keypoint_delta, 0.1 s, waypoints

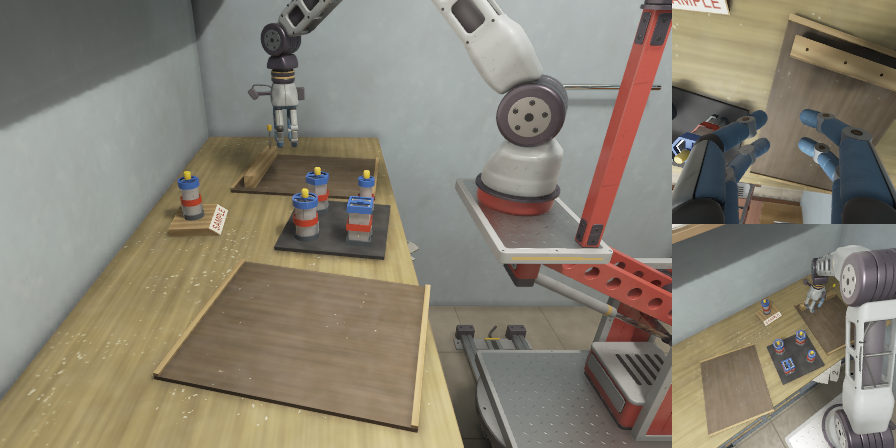R -132 380 1184, 0 100 -2, -19 2 98, 35, tips 18 -26 147, 18 26 147, -18 25 146, -18 -25 147. Base. Camera 531, 0 48 88, 100 -1 0

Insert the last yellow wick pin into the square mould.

R479501576485501497513500508t500501499i500500500m500499500r500500500 B500499500
